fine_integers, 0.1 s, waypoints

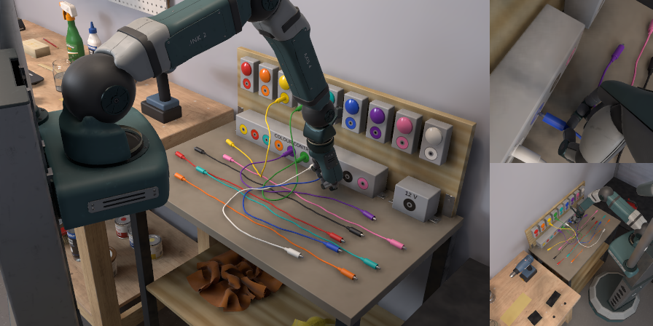R 613 191 882, 5 63 -77, 21 -76 -61, 0, tips 17 37 107, 19 53 108, 6 46 62. Base. Camera -62 -852 1656, 35 79 -51, 91 -41 -1
61315,19138,88186,-24474,-2454,-1507,0,1685,3718,10684,1890,5271,10833,645,4559,6206,0,0,0

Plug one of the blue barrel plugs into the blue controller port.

61707,19328,88188,-24467,-2458,-1508,5,1833,4275,10428,1990,4752,10523,643,4472,6301,6,1,5
